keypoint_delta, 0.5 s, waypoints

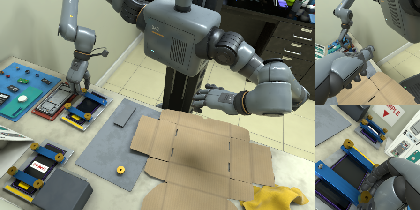R -289 642 603, 0 100 2, -42 1 -91, 21, tips 17 28 124, 25 65 125, 6 64 125, -13 40 66. L 211 513 412, 2 97 23, 88 9 -47, 0, tips 67 -95 79, 27 -81 105, 6 -85 111, -16 -79 106. Camera 1516, 4 77 64, 100 -5 0

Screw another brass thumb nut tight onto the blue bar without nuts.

R497501500506501472499500525t502521493i499490497m500491496r500500495 L500500500t499500500i500500500m500500500r500500499
